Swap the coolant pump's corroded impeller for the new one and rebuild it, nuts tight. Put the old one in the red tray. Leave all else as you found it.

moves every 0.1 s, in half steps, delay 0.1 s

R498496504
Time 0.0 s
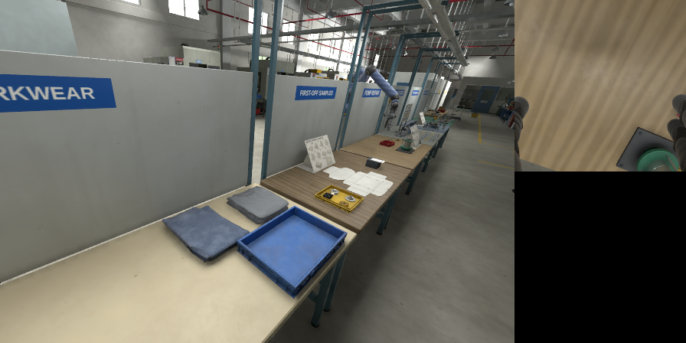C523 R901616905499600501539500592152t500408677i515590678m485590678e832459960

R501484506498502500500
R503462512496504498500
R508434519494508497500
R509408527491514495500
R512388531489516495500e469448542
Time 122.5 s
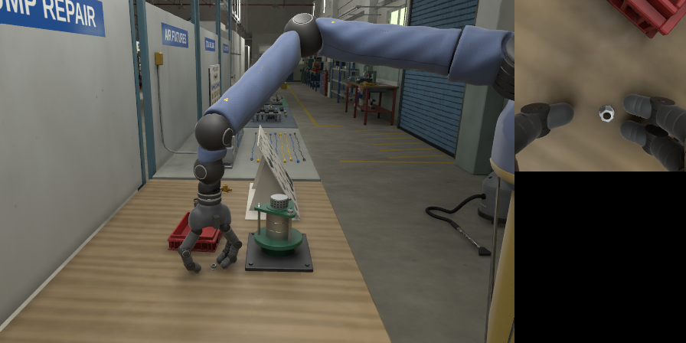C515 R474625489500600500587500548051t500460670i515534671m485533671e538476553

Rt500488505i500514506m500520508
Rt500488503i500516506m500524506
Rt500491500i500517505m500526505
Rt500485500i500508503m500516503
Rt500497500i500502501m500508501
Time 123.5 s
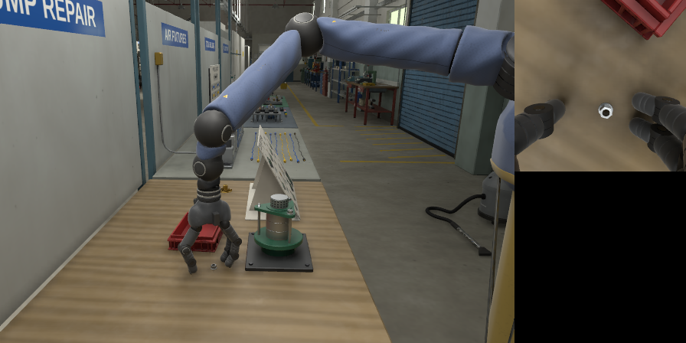C515 R474623489501600501587499548075t500451677i515547678m485549678e538476553

R510404503499502502500t500501500i500501500m500499500
R515394506499506502500t500499500i500496499m500493500e522466528
R522398511500510500500i500495499m500492500e524472532
R528406513500514500500
R533408516500516497500
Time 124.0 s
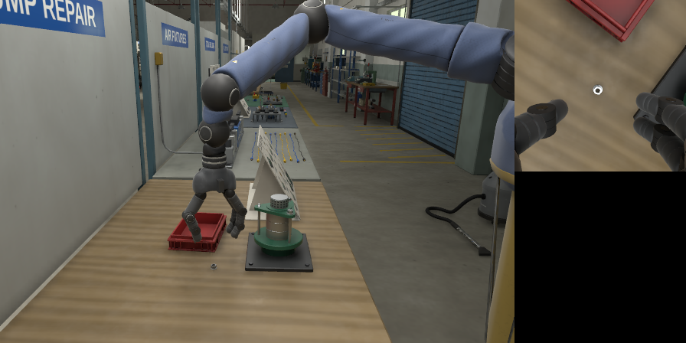C515 R477600491499600500590501544074t500452677i515548678m485549678e544466562

R539410521500520497500
R548416525500526497500
R563430533500532497500
R572446540500538497500e547476548
R582468544500542497500e550484553
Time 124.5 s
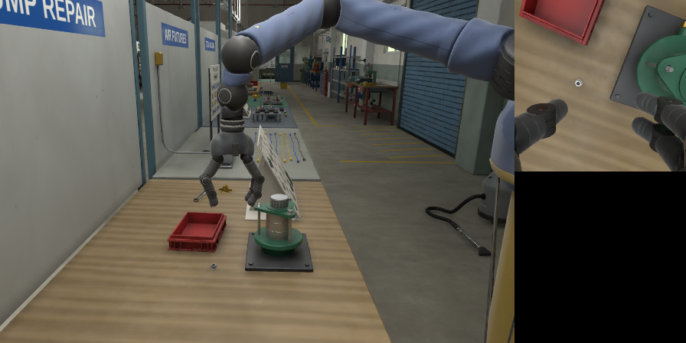C515 R489579497499600500597501522074t500452677i515548678m485548678e556454573

R586486545498544499500e553486553
R589496547500546497500e553488550
R589498547500548497500e554492551
R589500547500548497500e557494551
R588500546500546497500e558496549
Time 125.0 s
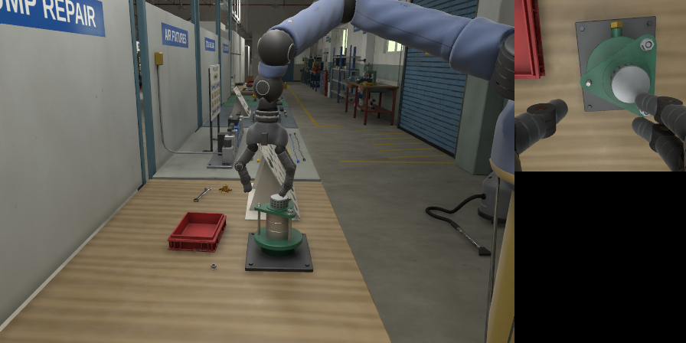C515 R511577509499600500598501481074t500452677i515548678m485548678e572450589

R586500545500544497500
R574506538500538497500
R553524526501528498500
R531538512501516498500
R512542504
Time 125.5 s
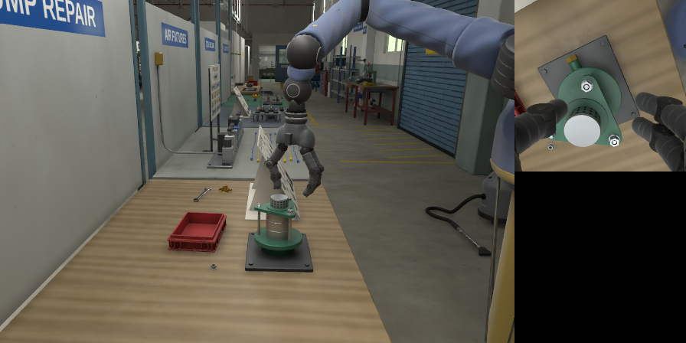C515 R530580519499600500587501450074t500452677i515548678m485548678e586448600

R503534500
R502516497500500500500
hold
hold
hold
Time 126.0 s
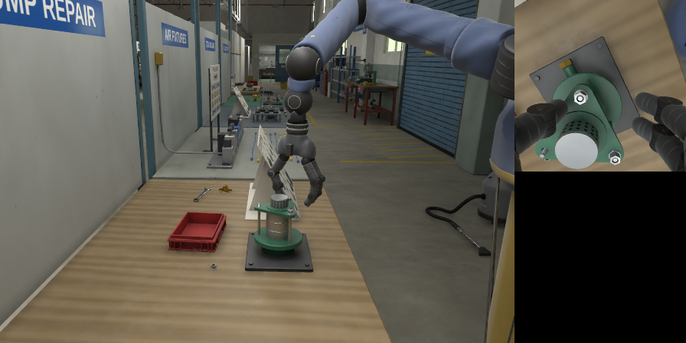C515 R530586519500600500586500449074t500452677i515548678m485548678e585450600

hold
hold
R500500497
R499500494
hold
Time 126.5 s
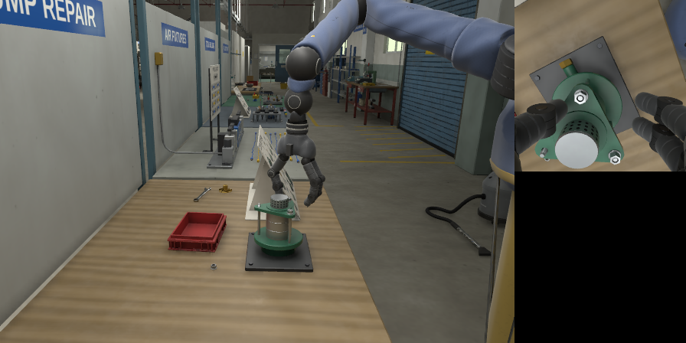C515 R530586519500600500586500449074t500452677i515548678m485548678e585450600

hold
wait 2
R505498496
R510500493
R510502493e493512500
R506506495
